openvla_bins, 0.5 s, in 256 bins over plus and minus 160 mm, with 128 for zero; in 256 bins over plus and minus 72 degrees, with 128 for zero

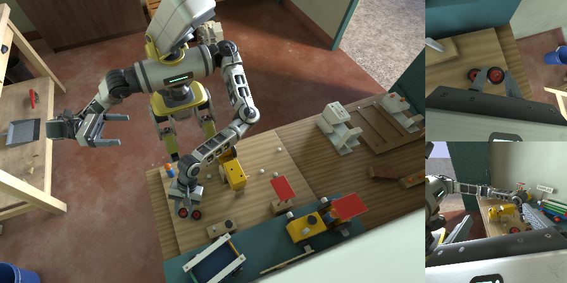R -307 -41 766, 100 -1 3, 3 71 -70, 110. L -107 261 836, -15 87 47, -98 -20 5, 37. Base. Camera 918, -5 -54 -84

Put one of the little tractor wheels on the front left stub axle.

128 128 128 128 128 128 255 180 71 96 138 75 119 60 128 128 128
